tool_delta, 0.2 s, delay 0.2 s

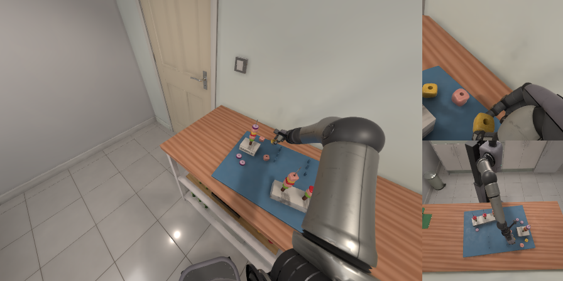R 344 551 532, -33 93 17, 45 -1 89, 10, tips 13 22 104, 13 53 105, 5 37 59, -8 34 52. Base. Camera 637, 0 72 70, 100 0 0

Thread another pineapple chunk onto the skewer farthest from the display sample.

R441458414501500500490t501515496i503484495m500500497r500500497 B500500500
